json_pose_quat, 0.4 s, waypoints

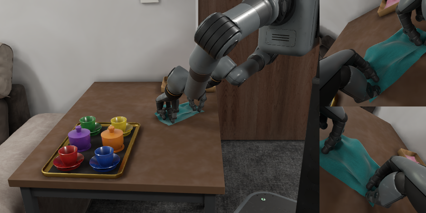R 365 137 17, 1 5 -100, 99 -14 1, 11, tips 17 35 124, 24 54 125, 6 72 125, -13 40 67. L 398 278 17, -2 -4 -100, -93 36 0, 16, tips 17 -34 123, 24 -56 125, 6 -76 124, -13 -40 67. Base. Camera -338 1290 584, 57 -73 -38, -80 -60 -4
{"right": {"position": [0.365, 0.137, 0.017], "rotation": [0.015, -0.753, -0.657, -0.021], "gripper": 0.011, "thumb": [0.017, 0.035, 0.124], "index": [0.024, 0.054, 0.125], "middle": [0.006, 0.072, 0.125], "ring": [-0.013, 0.040, 0.067]}, "left": {"position": [0.398, 0.278, 0.017], "rotation": [0.018, 0.565, -0.825, 0.013], "gripper": 0.016, "thumb": [0.017, -0.034, 0.123], "index": [0.024, -0.056, 0.125], "middle": [0.006, -0.076, 0.124], "ring": [-0.013, -0.040, 0.067]}, "base": [0.000, 0.000, 0.000]}

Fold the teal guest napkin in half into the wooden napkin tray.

{"right": {"position": [0.361, 0.138, 0.015], "rotation": [0.011, -0.754, -0.657, -0.020], "gripper": 0.000, "thumb": [0.016, 0.042, 0.124], "index": [0.024, 0.047, 0.124], "middle": [0.006, 0.071, 0.124]}, "left": {"position": [0.395, 0.280, 0.014], "rotation": [0.022, 0.567, -0.824, 0.003], "gripper": 0.008, "thumb": [0.017, -0.038, 0.123], "index": [0.023, -0.048, 0.124], "middle": [0.006, -0.076, 0.125]}}
